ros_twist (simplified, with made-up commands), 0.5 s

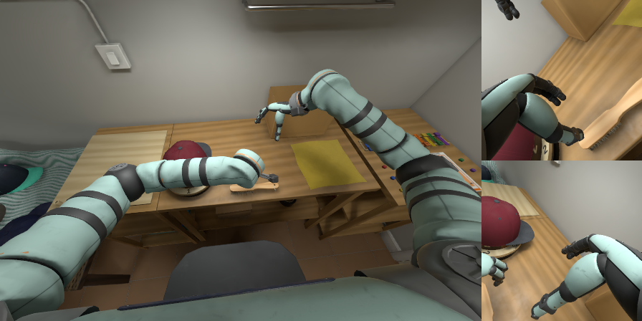R 483 -140 1061, -16 31 -94, 88 48 1, 81, tips 13 -10 103, 17 88 104, 3 90 105. L 395 -61 944, 0 0 -100, -100 6 0, 50, tips 13 -8 105, 17 -71 105, 4 -71 106. Base. Head -6 51. Camera 101 -10 1430, 58 -7 -81, -11 -99 1

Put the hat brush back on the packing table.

right_twist: {linear: {x: 0.000, y: 0.000, z: 0.000}, angular: {x: 0.00, y: 0.00, z: 0.00}}
right_gripper: {position: 0.081}
right_thumb: {thumb_x: 0.000, thumb_y: 0.000, thumb_z: 0.000}
right_index: {index_x: 0.000, index_y: 0.000, index_z: 0.000}
right_middle: {middle_x: 0.000, middle_y: 0.000, middle_z: 0.000}
left_twist: {linear: {x: 0.000, y: 0.000, z: 0.013}, angular: {x: 0.00, y: 0.00, z: 0.00}}
left_gripper: {position: 0.050}
left_thumb: {thumb_x: 0.000, thumb_y: 0.000, thumb_z: 0.000}
left_index: {index_x: 0.000, index_y: 0.000, index_z: 0.000}
left_middle: {middle_x: 0.000, middle_y: 0.000, middle_z: 0.000}
cmd_vel: {linear: {x: 0.000, y: 0.000}, angular: {z: 0.000}}
head: {pan: 0.00, tilt: 0.00}
